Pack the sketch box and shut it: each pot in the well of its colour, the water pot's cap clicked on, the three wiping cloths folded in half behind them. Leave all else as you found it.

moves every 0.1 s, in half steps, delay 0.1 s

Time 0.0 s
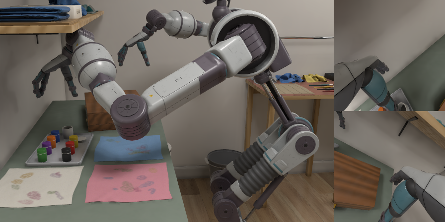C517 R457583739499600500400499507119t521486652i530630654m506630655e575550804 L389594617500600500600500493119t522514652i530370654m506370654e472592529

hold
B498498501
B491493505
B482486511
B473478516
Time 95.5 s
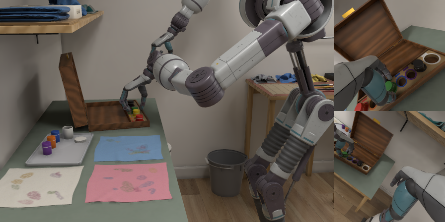C517 R491588782500600500402500480062t521502653i521614655m508555593e587449815 L461628683500600500599500514046t521476653i530410655m506409654e535580580

hold
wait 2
L500494500
L500486500
L500474500
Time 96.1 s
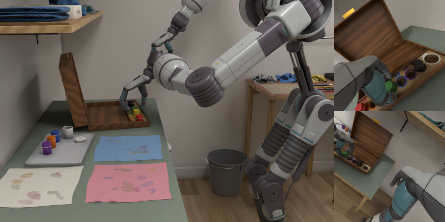C517 R491588782500600500402500480062t521502653i521614655m508555593e587449815 L461627683500600500599500514047t521476653i530409655m506409654e534579580

L500462498
L499448494
L495442481e486474486
L482454446e495470457
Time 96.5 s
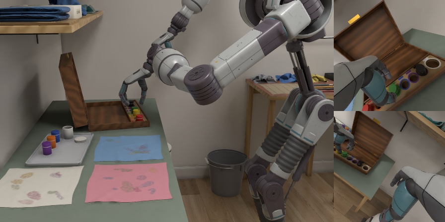C517 R491588782500600500402500480062t521502653i521614655m508555593e587449815 L461617682500600500599500513047t521476653i530409655m506409654e533576579

L472470412498502500500e508472428
L466486387e522478414
L465494383500502500500t500501500i500499500m500499500e529480412
L463496382502504500500e532478414
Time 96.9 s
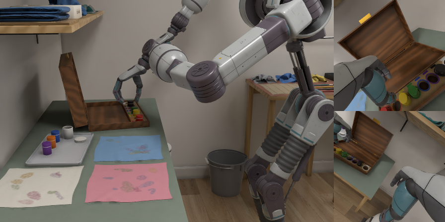C517 R490588782500600500402500480062t521502653i521614655m508555593e587449815 L455613662500600499599501512047t521476653i530408655m506408654e536571563

L464500385e532478418
L462498386500502500500e533476424
L458498386500502500500t500501500i500499500m500499500e529476432
L454496387500504500500e528474440
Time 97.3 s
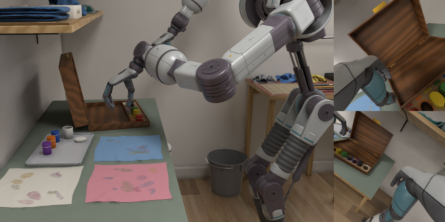C517 R491588782500600500402500480062t521502653i521614655m508555593e587449815 L447613638500600500600500510049t521477653i530408655m506407654e542566547

L449500390e525476449
L443498393500502500500e519474459
L438500397500502500500e511476467
L431500401500504500500e506478477
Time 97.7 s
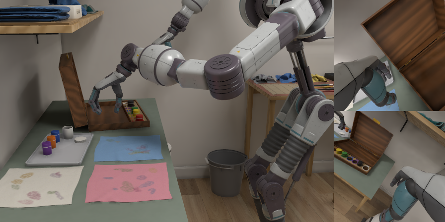C517 R491588782500600500402500480062t521502653i521614655m508555593e587449815 L436613616500600500600500508050t521477653i530407655m506407654e546561539

L427500405e498480488
L422500408500502502500e490480496
L419504412500502502500e485480506
L417502415500502502500
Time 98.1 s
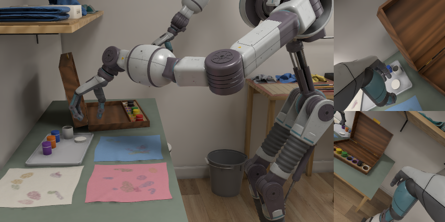C517 R491588782500600500402500481062t521502653i521614655m508555593e587449815 L420613597501600500600499506050t521477653i530407655m506407654e545557538

L414500417500502502500
L414504417500504502500
L415504415
L416508417500502502500
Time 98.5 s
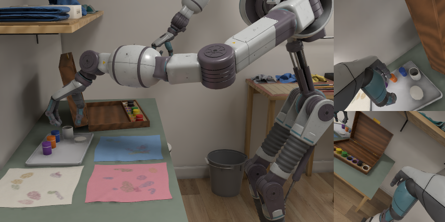C517 R491588782500600500402500481062t521502653i521614655m508555593e587449815 L403613580500600500600500503050t521477653i530407655m506407654e538553544

L423516424500502502500
L446528448
L473540477
L493548495
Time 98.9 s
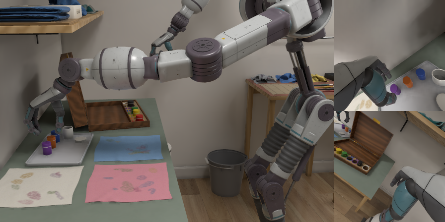C517 R490588782500600500402500481062t521502653i521614655m508555593e587449815 L391619569500600501600500502050t521477653i530407655m506407654e530551554

L498546500498500502500e496510513
L500538500
L500530502
L500522502
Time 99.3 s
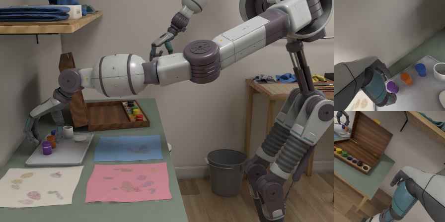C517 R491588782500600500402500480062t521502653i521614655m508555593e587449815 L391627568500600500600500502050t521477653i530407655m506407654e529553557

L500514502
hold
hold
hold
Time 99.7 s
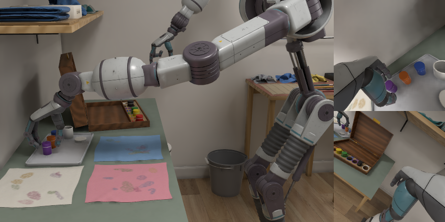C517 R491588782500600500402500480062t521502653i521614655m508555593e587449815 L391628568500600500600500502050t521477653i530407655m506407654e529554558

L500502500t500498500i500502500m500502500
Lt500494500i500505500m500505500
Li500505500
Lt500495500i500505500m500505500
Lt500496500i500505500m500505500
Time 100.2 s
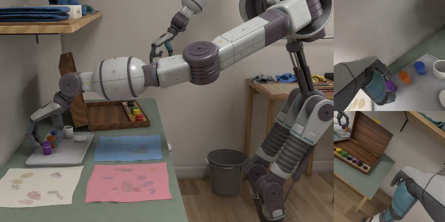C517 R491588782500600500402500480062t521502653i521614655m508555593e587449815 L391629569500600500600500502039t521472653i530412655m506412654e529554558

Lt500496500i500505500m500505500
Lt500496500i500505500m500505500
Lt500496500i500505500m500505500
Lt500496500i500505500m500505500
